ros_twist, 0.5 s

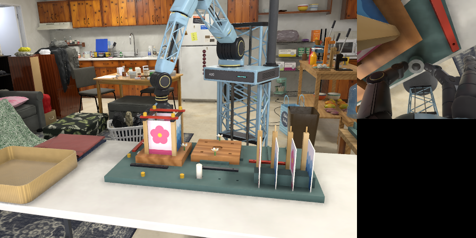R 660 -1 57, 0 0 -100, -14 -99 0, 36, tips 0 -32 176, 30 116 164, 0 28 178, -30 114 166. Base. Camera 1642 988 542, -71 -64 -27, -66 75 -3

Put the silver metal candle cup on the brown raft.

twist: {linear: {x: 0.000, y: 0.000, z: 0.042}, angular: {x: 0.00, y: 0.00, z: 0.00}}
gripper: {position: 0.021}
thumb: {thumb_x: 0.000, thumb_y: 0.000, thumb_z: 0.000}
index: {index_x: 0.000, index_y: -0.024, index_z: 0.016}
middle: {middle_x: 0.000, middle_y: 0.000, middle_z: 0.000}
ring: {ring_x: 0.000, ring_y: -0.012, ring_z: 0.008}
cmd_vel: {linear: {x: 0.000, y: 0.000}, angular: {z: 0.000}}
